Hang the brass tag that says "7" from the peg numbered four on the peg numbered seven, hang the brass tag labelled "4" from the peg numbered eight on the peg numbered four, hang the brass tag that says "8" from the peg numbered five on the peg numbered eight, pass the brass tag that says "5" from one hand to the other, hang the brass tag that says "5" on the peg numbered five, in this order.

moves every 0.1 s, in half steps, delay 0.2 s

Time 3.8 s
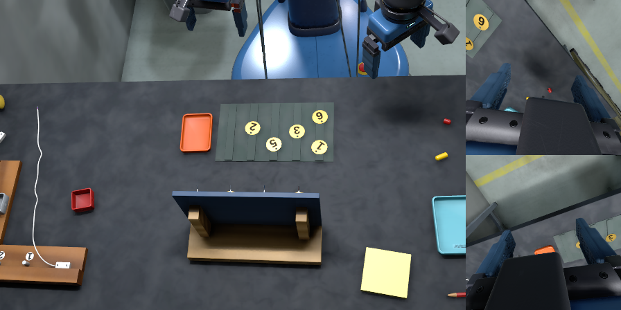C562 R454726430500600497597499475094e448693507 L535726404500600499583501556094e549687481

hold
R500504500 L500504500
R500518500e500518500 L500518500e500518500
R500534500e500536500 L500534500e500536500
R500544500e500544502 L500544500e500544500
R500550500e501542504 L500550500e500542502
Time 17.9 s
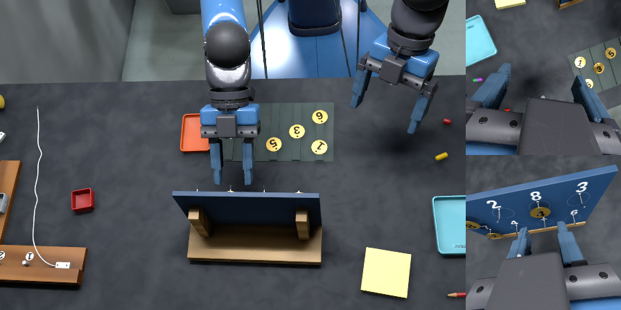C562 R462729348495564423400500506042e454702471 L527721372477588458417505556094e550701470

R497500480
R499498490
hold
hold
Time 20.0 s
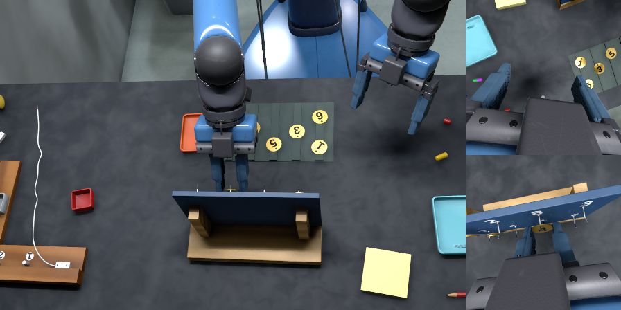C562 R462729346496582443400500507029e455694458 L528722372477588458417505556094e550701470

R503496510
R512504514
R523516519
R542540512
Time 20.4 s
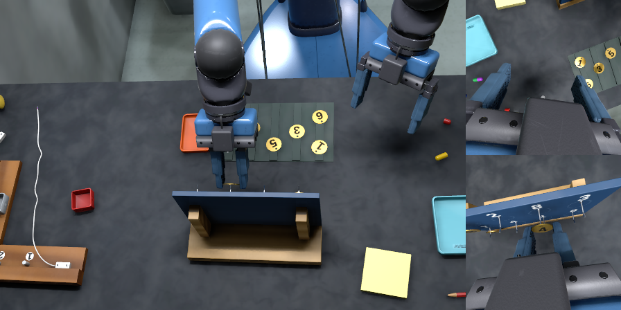C562 R463728348496582443400500507029e455695460 L527721372477588458417505556094e550701470

R557560500
R551560492
R541550492
R523532489
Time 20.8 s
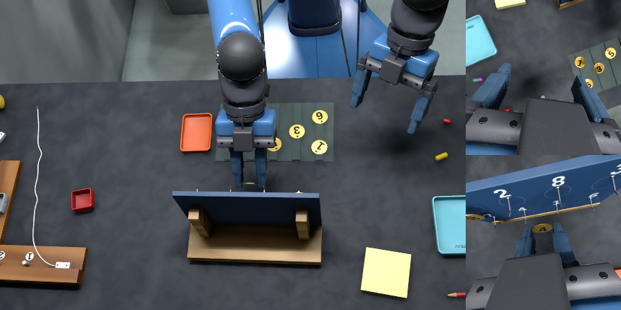C562 R473738350496582443400500507029e459695461 L527721372477588458417505556094e550701470

R506514487
R499502492
hold
hold
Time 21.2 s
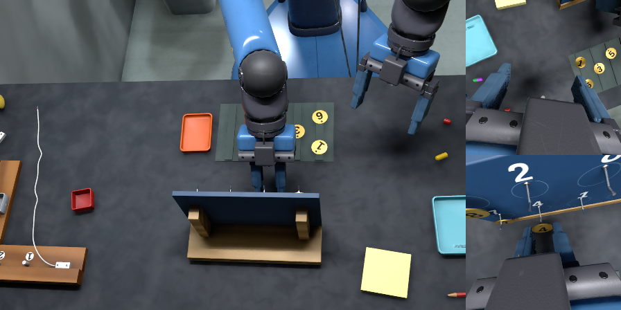C562 R477744347496582443400500507029e461693458 L528721372477588458417505556094e550701470

hold
R500500498
R499502496
hold
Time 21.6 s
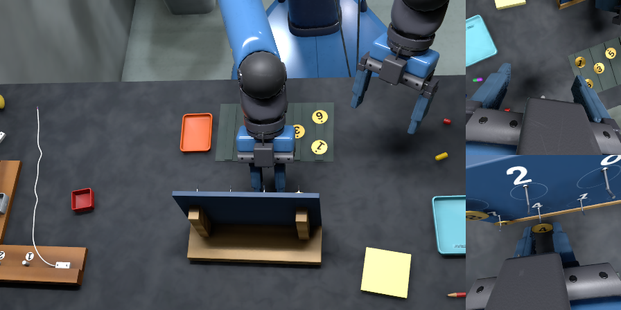C562 R477744347496582443400500507029e461693458 L528721372477588458417505556094e550701470

R499500496
R499502496
R499502496
R499502496
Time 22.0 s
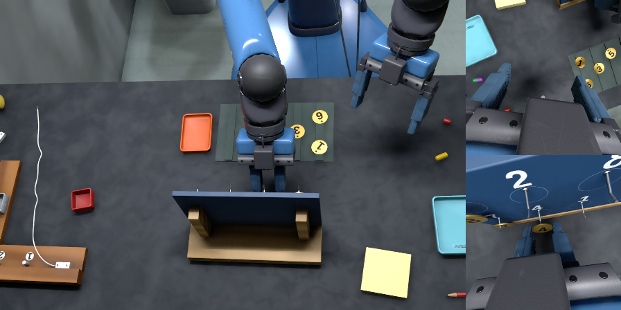C562 R477745346496582443400500507029e461692457 L528721372477588458417505556094e550701470

R499502494
R499504494498500500500
R501502494492500501500
R501502492482500501500
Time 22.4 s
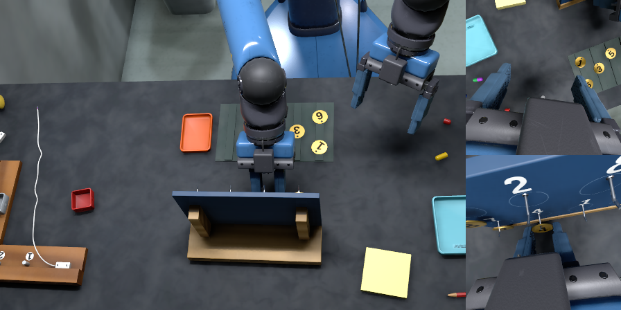C562 R476745345496582442400500507029e461691456 L528721372477588458417505556094e550701470

R499500490474500502500
R499500490470500502500
R499500492470500502500
R499500496482500501500
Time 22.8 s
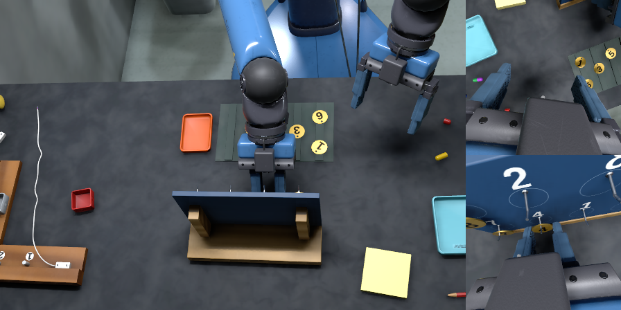C562 R476746342495570429400500507029e461695461 L528721372477588458417505556094e550701470

hold
hold
R500500500500500500513
hold
hold
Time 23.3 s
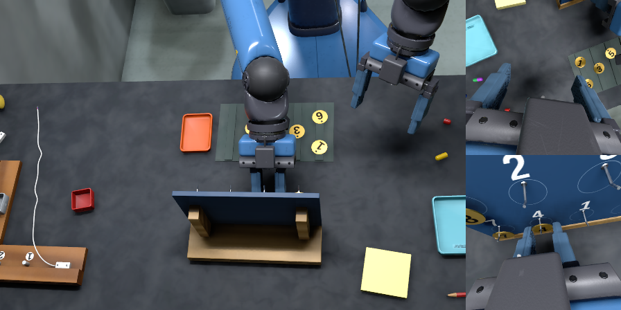C562 R476746342495565424400500507029e460697463 L528721372477588458417505556094e550701470

hold
hold
hold
hold
hold
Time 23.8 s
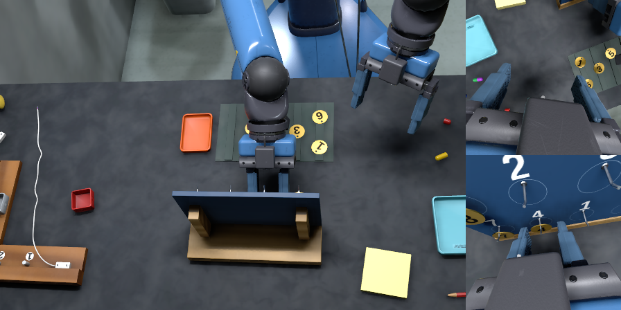C562 R476746342495565424400500507042e460697463 L528721372477588458417505556094e550701470

R501498522
R506494542
R522476543
R541452532
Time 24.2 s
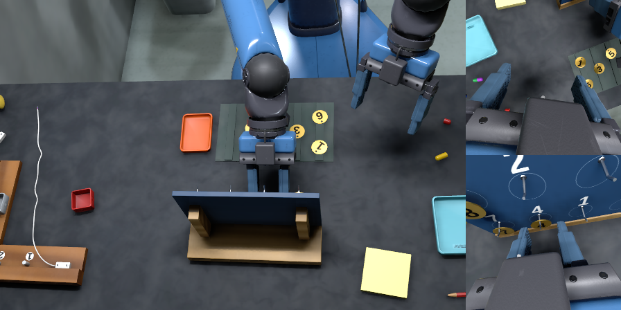C562 R477746346495565424400500507042e460700468 L528722372477588458417505556094e550701470

R557434520
R563428505500498500500
R546450483
R522478472
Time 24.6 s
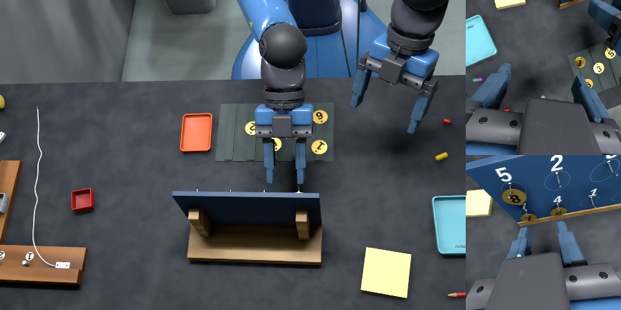C562 R488732351495564424400500507042e463701471 L528721372477588458417505556094e550701470

R505494481
hold
hold
R500498500
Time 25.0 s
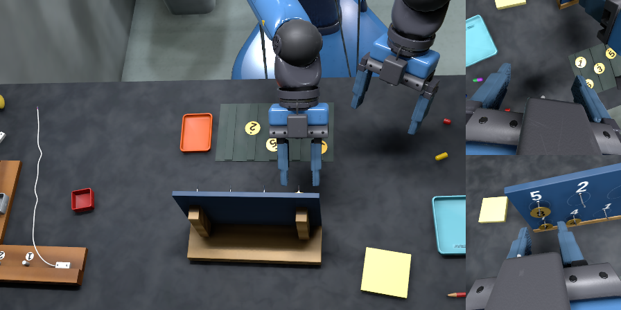C562 R491730347495565424400500506042e466698467 L528722372477588458417505556094e550701470

hold
hold
R499500490
R499500480
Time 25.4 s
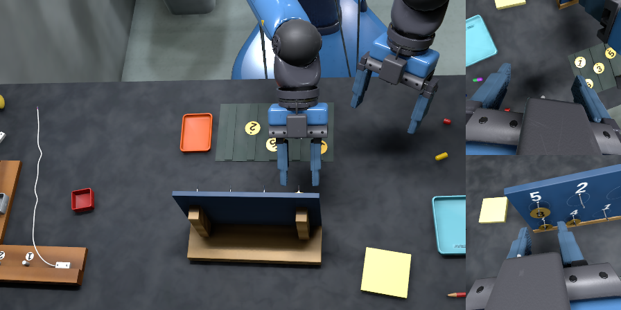C562 R491729347495564424400500506042e466698466 L528721372477588458417505556094e550701470

R499498478
R497500482
R500498486
R501498490
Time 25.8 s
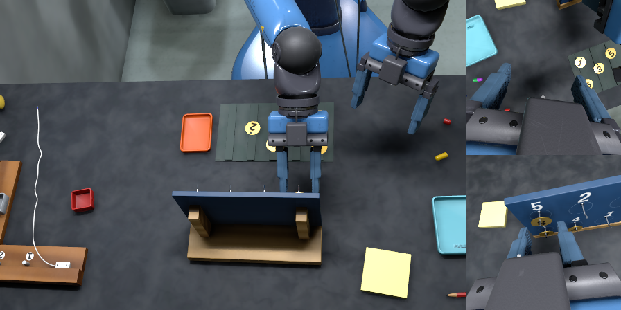C562 R491730342495564424400500506042e466695463 L528721372477588458417505556094e550701470

R499498494
hold
hold
R500500502500500500479
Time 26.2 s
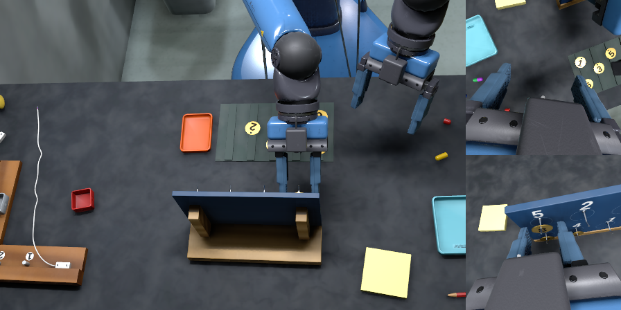C562 R491729341495564424400500506042e466694461 L528721372477588458417505556094e550701470

hold
hold
hold
hold
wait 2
